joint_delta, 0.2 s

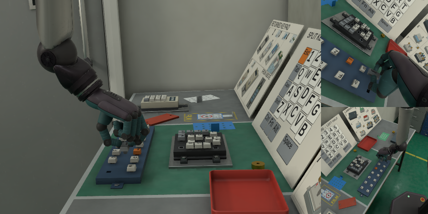R joints 40 72 8 117 -9 -45 -15, 412 -164 55, 1 -1 -100, 96 -29 1, 4, tips 18 32 107, 18 60 108, 6 43 65, -10 40 58, -21 40 53. Torso joints 882. Base. Camera 315 -970 341, 21 95 -24, 97 -23 -5

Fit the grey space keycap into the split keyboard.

R401480522417615587493496t500505498i501496498m500500498r499501499l500501499 B500500500
